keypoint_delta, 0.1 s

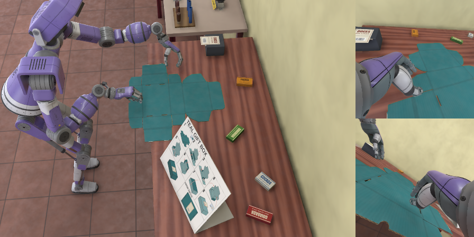R -243 1559 1359, 59 81 4, 80 -59 6, 4, tips 16 38 123, 21 55 124, 4 58 125, -12 59 122. L -60 1543 1608, -10 77 -63, -98 -19 -8, 50, tips 15 -14 124, 21 -79 125, 4 -79 125, -12 -80 122. Base. Camera 2399, -1 79 62, 100 2 0

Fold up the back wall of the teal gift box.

R462517521533476504522477504t500504499i500498500m500498500r500500500 L501513509512495490504491489t500500500i500500500r500500500
